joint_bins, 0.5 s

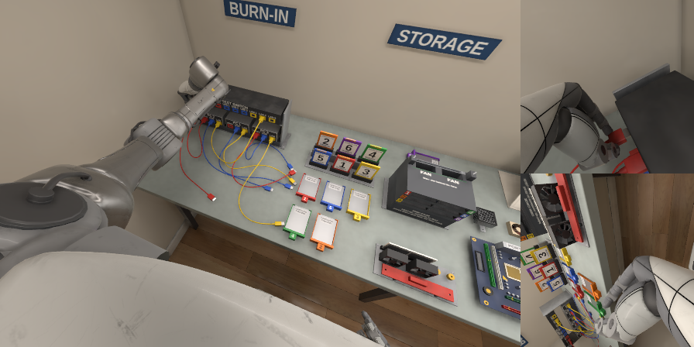R joints -53 13 3 121 105 -44 55, 230 -223 89, 62 71 31, 49 -4 -87, 9, tips 16 33 135, 16 68 135, 7 47 80, -11 44 71. L joints 43 35 -21 49 5 -81 101, 749 580 160, 19 2 -98, 1 -100 -2, 6, tips 16 -35 134, 17 -64 135, 7 -48 68, -11 -47 60. Torso joints 912. Base. Head 22 55. Camera 120 28 756, 53 21 -82, 38 -93 0

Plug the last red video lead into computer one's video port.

128 128 128 128 127 128 129 21 128 128 128 128 128 128 128 128 128 128 128 128 132 127 126 120 128 132 128 0 128 131 130 127 125 130 128 127 128 128 128 128 128 128 128 128 128 128
